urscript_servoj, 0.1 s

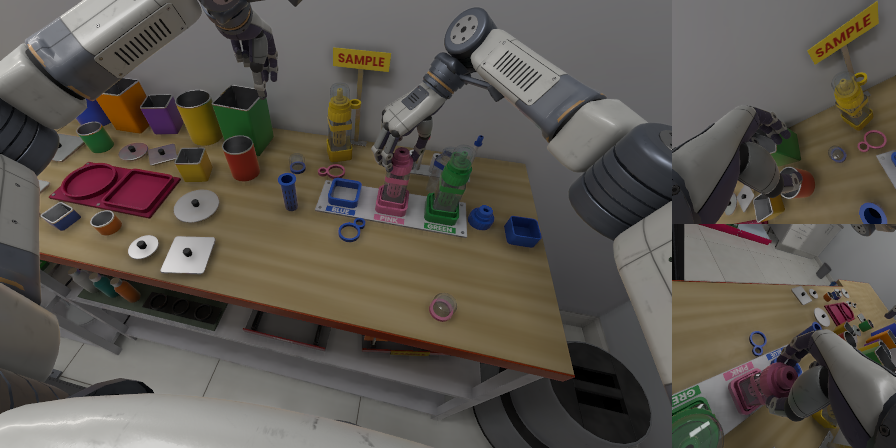R joints 87 6 -80 40 118 -94 -88, 614 1 137, 0 -1 -100, -57 82 -1, 45, tips 15 15 125, 24 76 125, 6 76 126, -10 40 66, -21 39 60. L joints 88 48 -68 91 60 -87 48, 650 280 243, 0 0 -100, -99 -17 0, 48, tips 15 -15 124, 24 -78 125, 6 -79 125, -10 -40 66, -21 -39 59. Torso joints 646. Base. Camera 124 18 531, 60 14 -79, 23 -97 0
servoj([1.5238, 0.0978, -1.4028, 0.7015, 2.0576, -1.6354, -1.5367]) # right
rq_move(135) # right
set_thumb([0.015, 0.015, 0.125]) # right
set_index([0.024, 0.076, 0.125]) # right
set_middle([0.006, 0.076, 0.126]) # right
set_ring([-0.010, 0.040, 0.066]) # right
set_little([-0.021, 0.039, 0.060]) # right
servoj([1.5365, 0.8363, -1.1843, 1.5951, 1.0506, -1.5165, 0.8412]) # left
rq_move(127) # left
set_thumb([0.015, -0.015, 0.124]) # left
set_index([0.024, -0.078, 0.125]) # left
set_middle([0.006, -0.079, 0.125]) # left
set_ring([-0.010, -0.040, 0.066]) # left
set_little([-0.021, -0.039, 0.059]) # left
set_torso([0.646])
set_base([0.000, 0.000, 0.0000])

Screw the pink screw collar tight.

servoj([1.5056, 0.2696, -1.4175, 1.0090, 2.0141, -1.3514, -1.1115]) # right
rq_move(177) # right
set_thumb([0.016, 0.029, 0.123]) # right
set_index([0.023, 0.071, 0.124]) # right
set_middle([0.006, 0.071, 0.124]) # right
set_ring([-0.010, 0.040, 0.065]) # right
set_little([-0.021, 0.039, 0.059]) # right
servoj([1.5358, 0.8356, -1.1850, 1.5954, 1.0494, -1.5161, 0.8422]) # left
set_thumb([0.015, -0.015, 0.125]) # left
set_ring([-0.010, -0.040, 0.065]) # left
